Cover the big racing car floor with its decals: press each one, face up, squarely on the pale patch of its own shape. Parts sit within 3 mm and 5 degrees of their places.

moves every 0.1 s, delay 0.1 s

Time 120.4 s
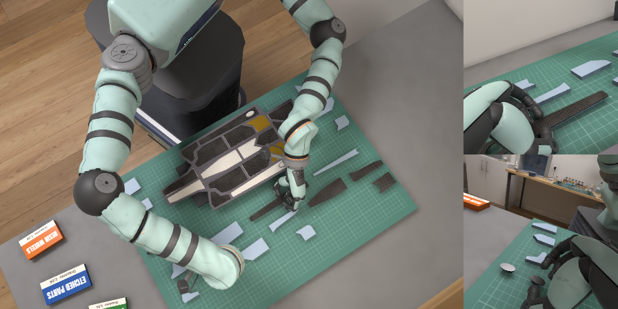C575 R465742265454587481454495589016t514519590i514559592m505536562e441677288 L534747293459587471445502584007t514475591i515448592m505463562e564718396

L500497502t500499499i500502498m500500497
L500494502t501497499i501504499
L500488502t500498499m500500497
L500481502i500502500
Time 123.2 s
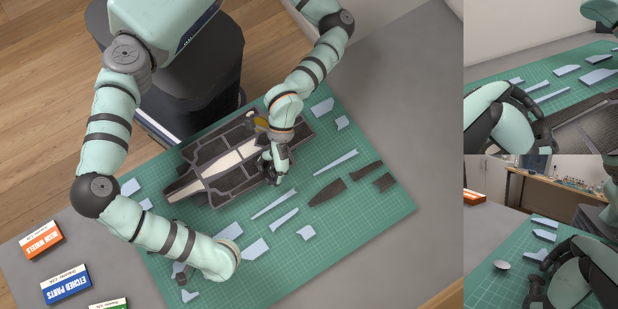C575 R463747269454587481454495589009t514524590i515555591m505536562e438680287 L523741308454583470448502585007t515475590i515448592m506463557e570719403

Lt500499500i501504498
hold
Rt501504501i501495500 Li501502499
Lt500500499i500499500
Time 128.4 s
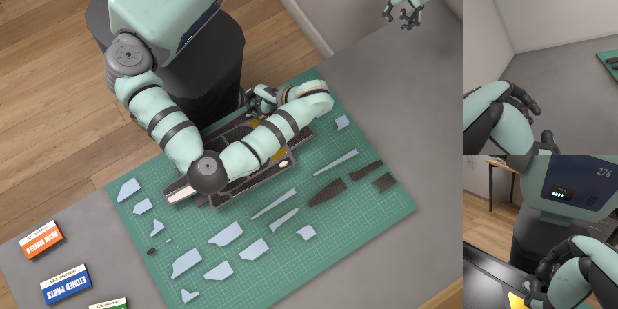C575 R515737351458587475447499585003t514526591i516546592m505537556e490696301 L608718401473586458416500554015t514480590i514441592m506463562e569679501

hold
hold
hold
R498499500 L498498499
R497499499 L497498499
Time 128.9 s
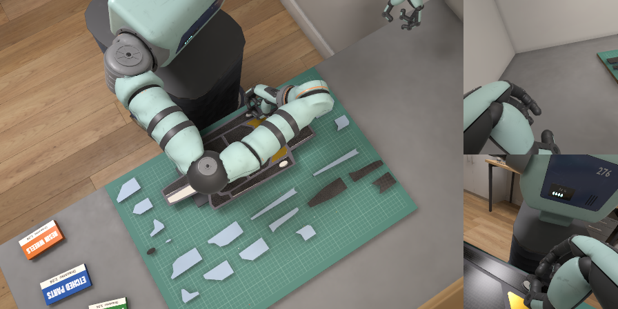C575 R515737351458587475448499585003t514526591i516546592m505537556e490696300 L608718401473586457415500553015t514480590i514441592m506463562e569679501

hold
hold
hold
R498503500
R498507500
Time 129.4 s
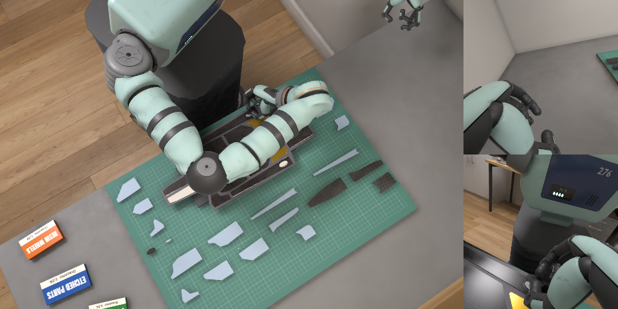C575 R515737351458587475448499585003t514526591i516546592m505537556e489696300 L607718401473586457415500553015t514480590i514441592m506463562e569679501

R499506500
R499503500
R498501501
hold
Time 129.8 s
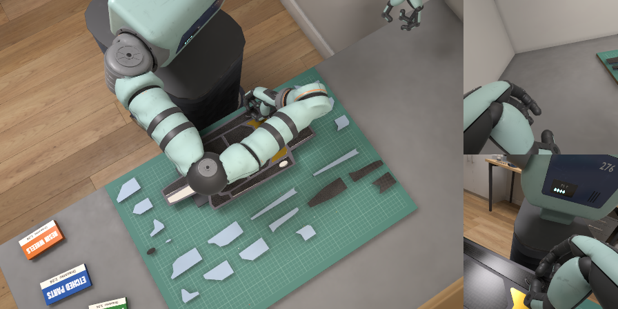C575 R514740351458587475448499585003t514526591i516546592m505537556e489698300 L607718401473586457415500553015t514480590i514441592m506463562e570679501

R499499500
hold
Ri500498499
Rt500501500i500499500
Rt500499500i500501500
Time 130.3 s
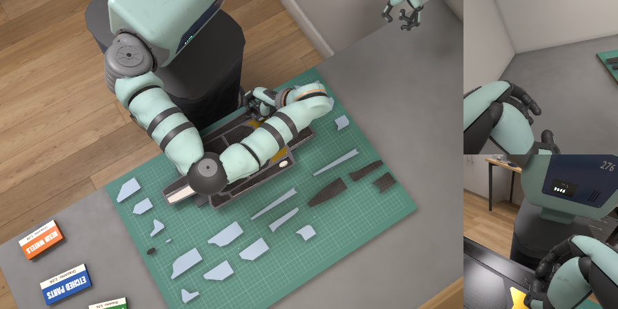C575 R515740351458587475448499585003t514526591i516546592m505537556e490698300 L607718401473586457415500553015t514480590i514441592m506463562e570679501

Rt500498500
Rt500497500i500503500
Rt500494501i499509500m500500502
Rt499490500i498514499m500500504
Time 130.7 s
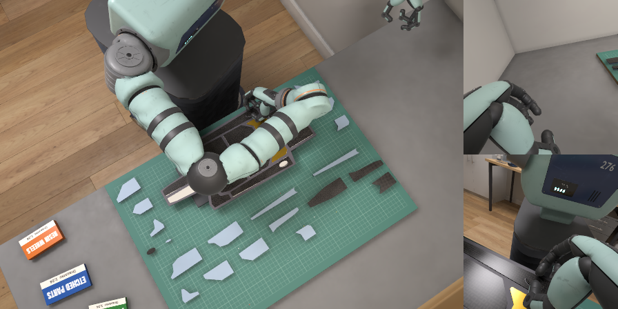C575 R515740351458587475448499585006t514524591i516548592m505537557e490698300 L607718401473586457415500553015t514480590i514441592m506463562e570679501

Rt497488500i497516499m500500504
Rt499491500m500500504
Rt500497499i499506500
hold
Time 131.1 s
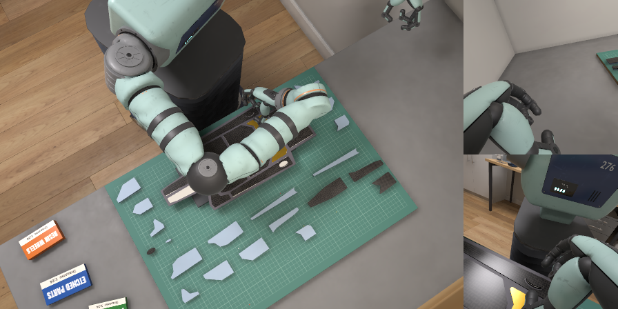C575 R515740351458587475448499585026t513512591i513565591m505537561e490698300 L607718401473586457415500553015t514480590i514441592m506463562e570679501

hold
R500498498500500499500
R506492488495499496500
R511487480490499494500
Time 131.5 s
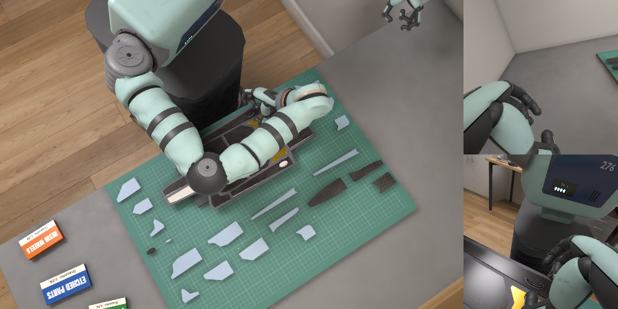C575 R516739349460588472447503585026t513513590i513566591m505537562e489695300 L607718401473586457415500553015t514480590i514441592m506463562e570679501

R507493486493500495500
R501504495
R499509499
R499508500
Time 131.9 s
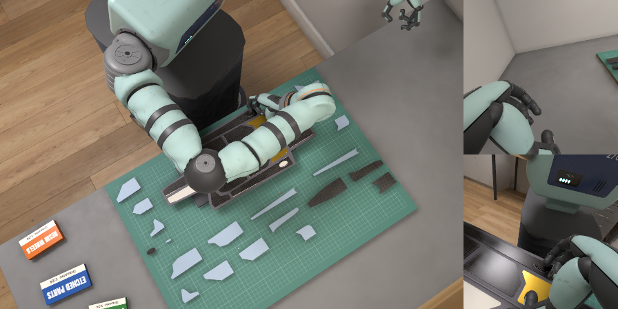C575 R518740345464587467447510584026t513513590i513566591m505537562e489693300 L607718401473586457415500553015t514480590i514441592m506463562e570679501

R499505500
R499502500
R499492499
R500483498499499500500i498503502
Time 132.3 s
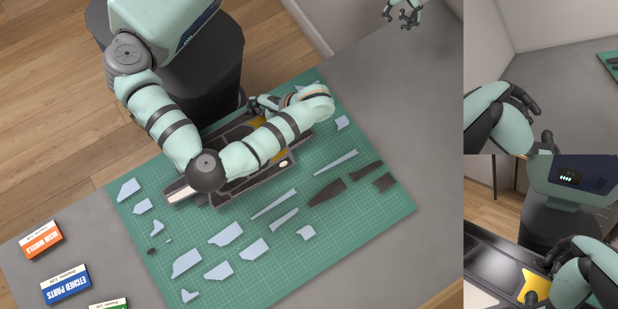C575 R518739345464587467447510584026t513513590i514565591m505537562e489692300 L607718401473586457415500553015t514480590i514441592m506463562e570679501

R505482497499493500500i499501501
R512488495500484500500
R524493490501470501500
R533497484500459501500
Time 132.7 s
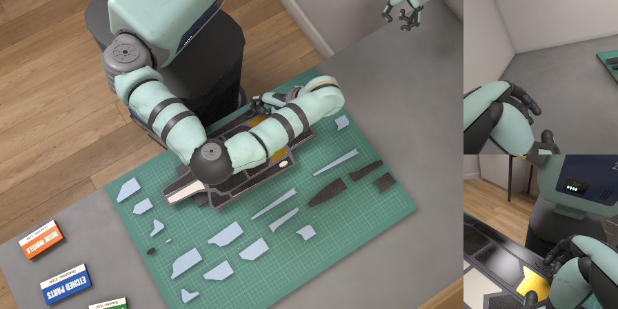C575 R525734342473587460427509568026t513513590i513567592m505537562e496682308 L607718401473586457415500553015t514480590i514441592m506463562e569679501

R537498482500455501500
R538498481500454501500
R537498480499454500500
R537498480499454500500
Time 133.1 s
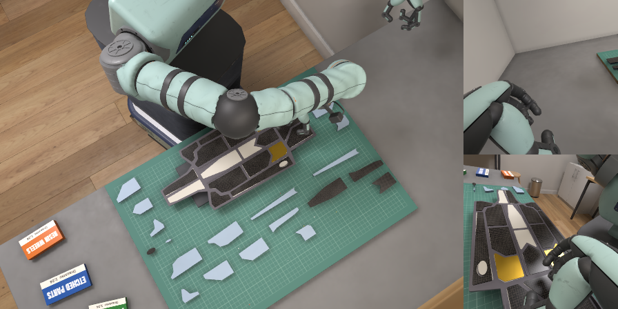C575 R543734333502587451401507508026t513513590i513566592m505537562e505669326 L608718401473586457415500553015t514480590i514441592m506463562e570679501

R538498479499453500500
R538498479499453500500
R538498479499453501500
R538498479499454500500
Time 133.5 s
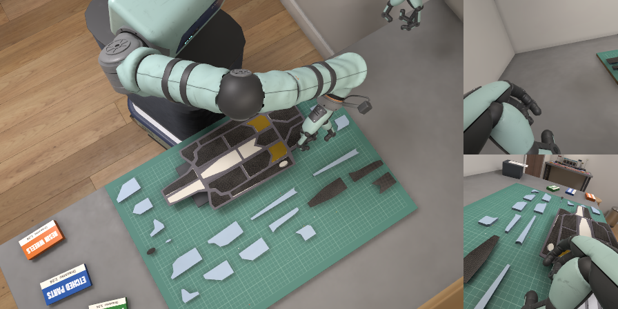C575 R561734324532587463419505442026t513513590i513566592m505537562e505665330 L607718401473586457415500553015t514480590i514441592m506463562e570679501

R539499479499454499500
R539499479498453499500e489508473
R539499479498453499500e487514470
R540499479499454499500
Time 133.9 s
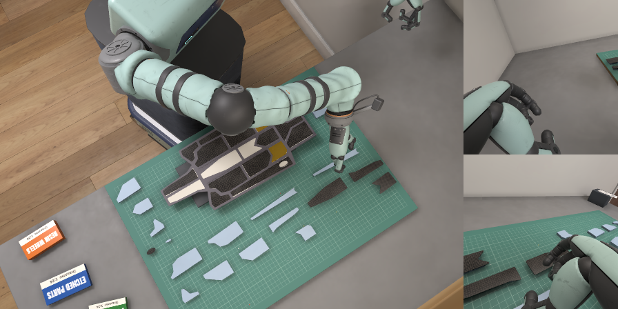C575 R580734316548587490474503403026t513513590i513566592m505537562e500667320 L607718401473586457415500553015t514480590i514441592m506463562e570679501

R540499478499454499500
R539500479499454498500
R534504481500460498500
R527509484500468498500
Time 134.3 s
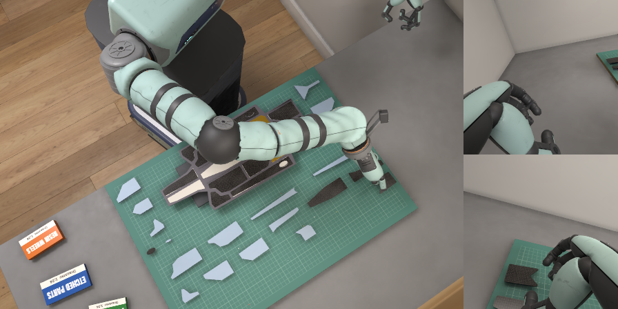C575 R597735308544588520538502408026t513513590i513566592m505537562e496678310 L607718401473586457415500553015t514480590i514441592m506463562e569679501

R517514490500479497500
R508516495500489497500
R502511498
hold
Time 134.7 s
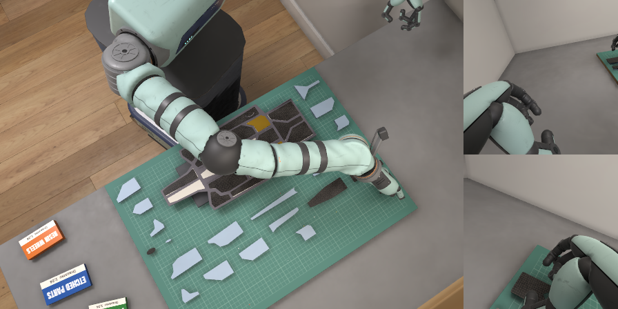C575 R602741306541587528557500418026t513513590i513566592m505537562e498687309 L608718401473586457415500553015t514480590i514441592m506463562e569679501

hold
hold
hold
R498507500
R498514501500499500500
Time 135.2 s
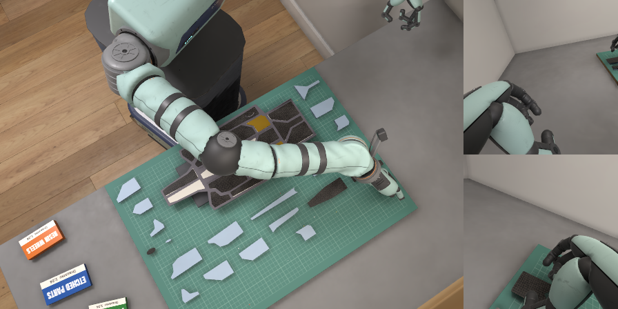C575 R602742306541587528556500417026t513513590i513566592m505537562e498688308 L607718401473586457415500553015t514480590i514441592m506463562e569679501

R498512501
R498506500
hold
hold
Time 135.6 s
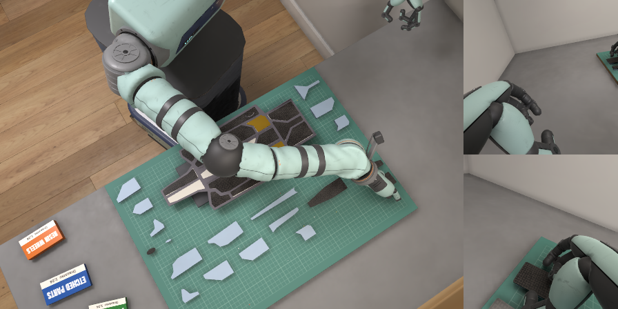C575 R602747306541587529557500418026t513513590i513566592m505537562e498690308 L607718401473586457415500553015t514480590i514441592m506463562e569679501

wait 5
Rt500504500i501495499
Rt501510500
Ri501495500
Ri501495500
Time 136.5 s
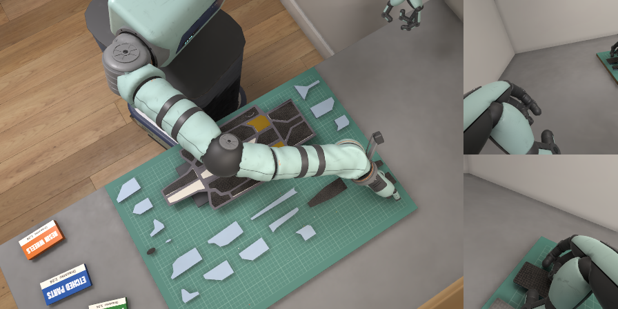C575 R602747306541587529557500418019t514518590i514562591m505537562e498690308 L607718401473586457415500553015t514480590i514441592m506463562e569679501

R498498500t499494500i500495500
Rt500495499i500499499
Rt500499499i500497499m500500498
Ri500497499m500500497
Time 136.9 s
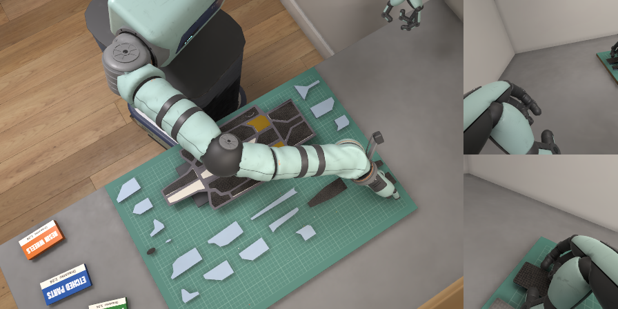C575 R602747306541587529557500418020t513515590i514559591m505537562e498690308 L608718401473586457415500553015t514480590i514441592m506463562e569679501

Rt500503499
Rt500503500i501495499m500500497
Rt500503500
Ri501495499m500500497
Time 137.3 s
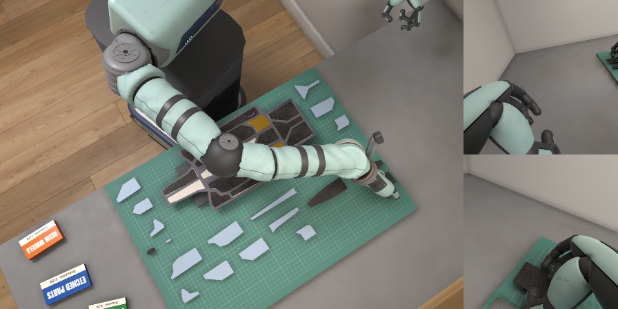C575 R602747306541587529557500418018t514517591i514559591m505537558e498690308 L607718401473586457415500553015t514480590i514441592m506463562e569679501

R498497500t500503499
R498495500m500500497
R498490500
R498482500501501500500
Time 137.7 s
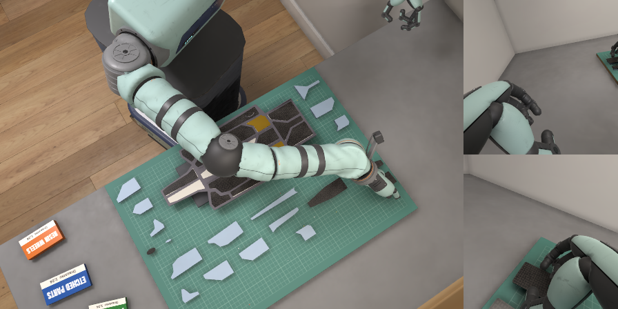C575 R602746306541587529557500418018t514517591i514559592m505537555e498689308 L608718401473586457415500553015t514480590i514441592m506463562e569679501

R494476501501505500500
R486474504500511500500
R475479507500522500500
R464486510500535500500
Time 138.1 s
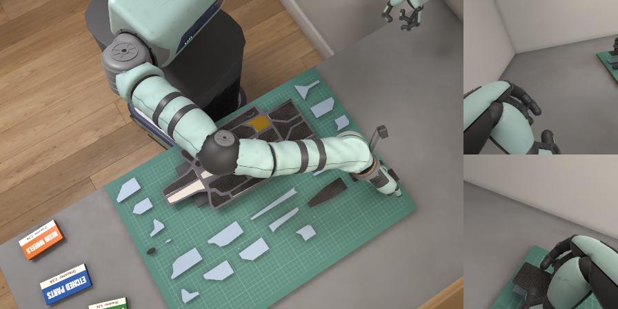C575 R598736307544586524546501411018t514518591i514559592m505537555e495679308 L607718401473586457415500553015t514480590i514441592m506463562e569679501

R457492512500544500500
R454496513500547501500
R455499513500547501500
R455500513500546501500
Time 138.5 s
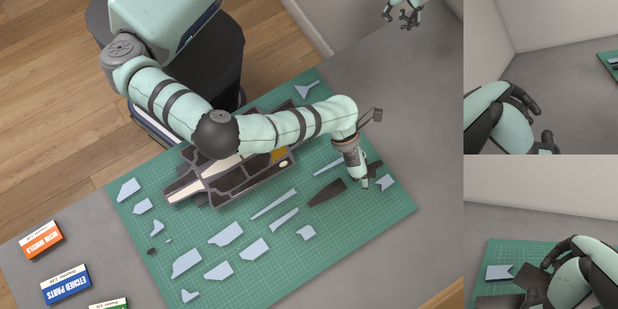C575 R581734311550586493484502401018t514518591i514559592m505537554e498667316 L607718401473586457415500553015t514480590i514441592m506463562e569679501

R455499513500546502500
R456499513500547502500
R457499513500547501500
R457499513500547501500
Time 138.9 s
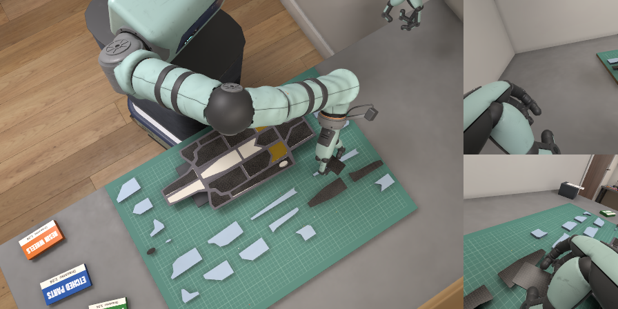C575 R561734315534586463424501435018t514518591i514559592m505537554e503665325 L607718401473586457415500553015t514480590i514441592m506463562e570679501

R457500512501547501500
R457500511501546501500
R457500511501546501500
R457500510501547501500e489517472
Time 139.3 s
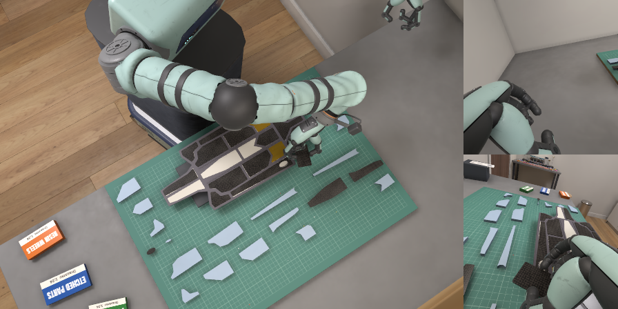C575 R542734320503587450400502498018t514518591i514559592m505537554e502667322 L607718401473586457415500553015t514480590i514441592m506463562e570679501

R457500510501547501500
R456500509501547501500
R459501508501543501500
R465503507501537501500
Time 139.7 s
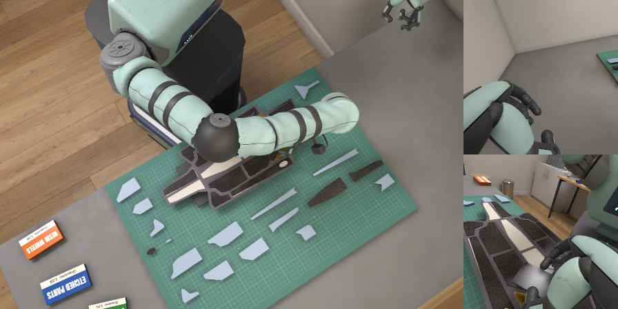C575 R523734324471587460421502562018t514518591i514559592m505537554e489677304 L607718401473586457415500553015t514480590i514441592m506463562e570679501

R475506505501527501500
R485508503501516501500
R492507502501508501500 L499499501
hold
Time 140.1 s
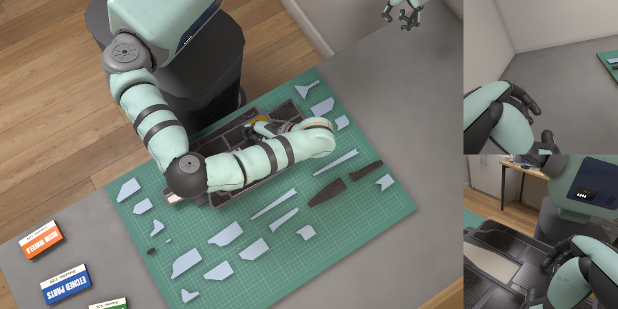C575 R514737326458587473447501585018t514518591i514559592m505537554e480685295 L607718401473586457415500553015t514480590i514441592m506463562e570679501

hold
hold
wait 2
R499500500
hold
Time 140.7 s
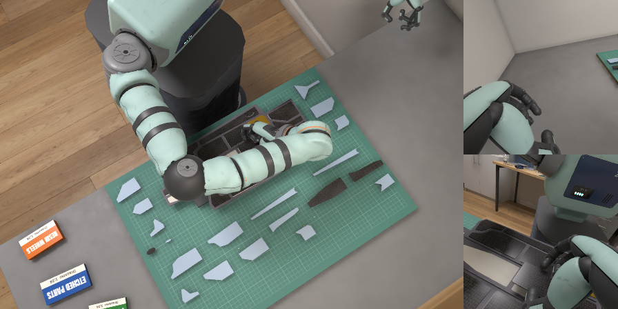C575 R514738326458587474448500585018t514518591i514559592m505537554e480686295 L607718401473586457415500553015t514480590i514441592m506463562e570679501

hold
hold
R499502500
R499505500499499500500
R498505500
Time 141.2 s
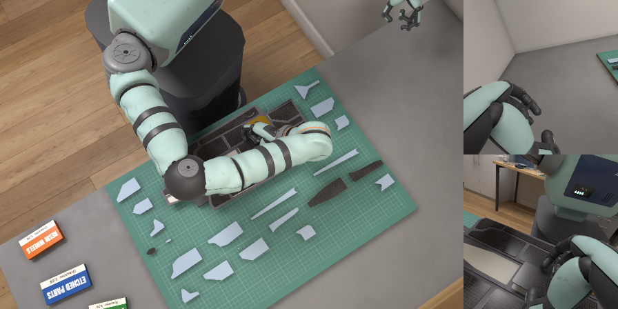C575 R514739326458587473447500585018t514518591i514559592m505537554e481686296 L607718401473586457415500553015t514480590i514441592m506463562e570679501

R498504500
hold
hold
hold
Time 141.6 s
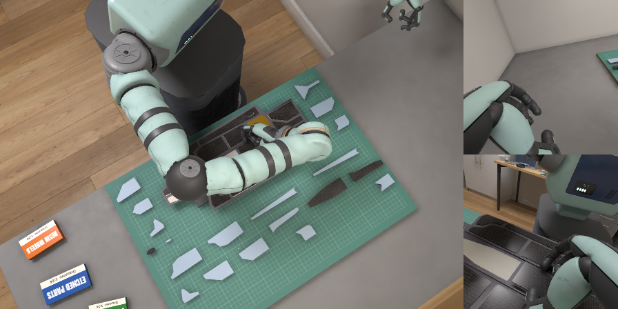C575 R514740326458586473447501585018t514518591i514559592m505537554e481687295 L607718401473586457415500553015t514480590i514441592m506463562e570679501

Rt500502499i500497499
Rt499500500i500499500
Rt500499500i500501500
Rt500498500i500502500
Rt500497500i500503500
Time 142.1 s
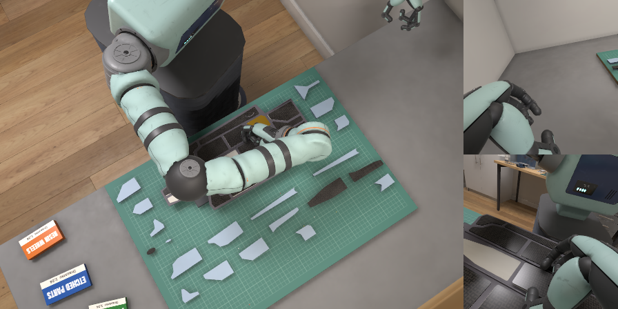C575 R514740326458586473447501585019t514517591i514560592m505537554e481687295 L607718401473586457415500553015t514480590i514441592m506463562e570679501

Rt499495500i499507500m500500504
Ri499506499m500500505
Ri499504499m500500505
Rt500500499m500500504
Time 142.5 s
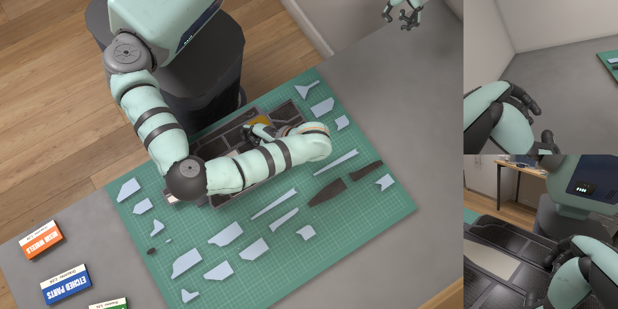C575 R514740326458586473447501585027t513512591i513566591m505537559e481687295 L607718401473586457415500553015t514480590i514441592m506463562e570679501

hold
R502496495498500498500m500500502
R508490485493500495500
R509492483492501495500
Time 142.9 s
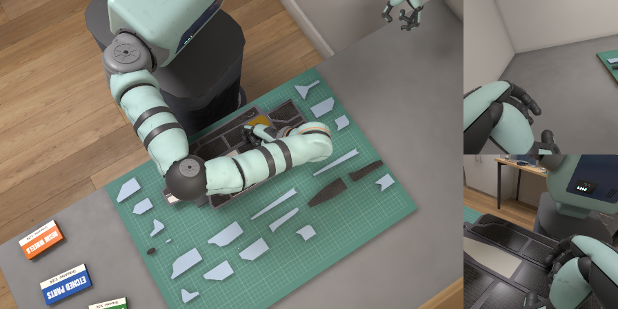C575 R516739323460586469447506585026t513512590i513567591m505537562e481685296 L607718401473586457415500553015t514480590i514441592m506463562e570679501

R504501491
R500507498
R499509500
R499506500
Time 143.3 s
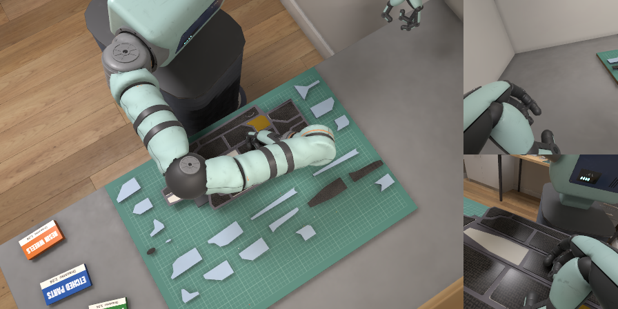C575 R517741321462586466448510585026t513513590i514566590m505537562e481685296 L607718401473586457415500553015t514480590i514441592m506463562e570679501

R498504500
R499498499i499501502
R499487499
R501481499500496499500i499501502
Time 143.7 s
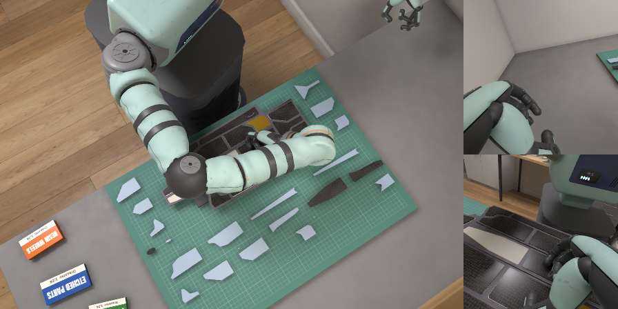C575 R517740321462586467448510585026t513513590i513566591m505537562e481685296 L607718401473586457415500553015t514480590i514441592m506463562e570679501

R506482500500488499500i499500500
R515488500500477500500i500500499
R525494499500465501500
R532497498500458501500
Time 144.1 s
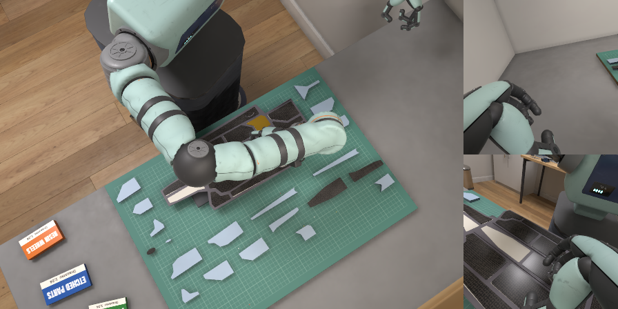C575 R525734320475587457423509563026t513513590i513566591m505537562e490675305 L607718401473586457415500553015t514480590i514441592m506463562e570679501

R533498497500456501500
R532498496500455501500
R531498496500454501500
R531498496500454501500
